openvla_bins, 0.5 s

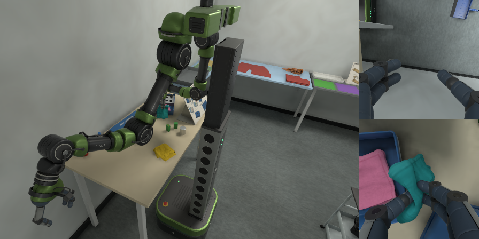R -148 -113 1786, -6 90 43, -2 43 -90, 0, tips 0 -9 146, 12 5 147, -12 7 147. L -402 307 657, -5 83 56, -35 51 -79, 55, tips 0 37 146, 12 -36 147, -12 -35 147. Base. Camera 1014, 6 -83 -56

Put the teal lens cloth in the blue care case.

128 116 161 113 127 127 0 128 128 128 128 128 128 128 128 128 128 128 128 128 128 128 112 128 128 128 128 128 128 128 128 128 128 128 128
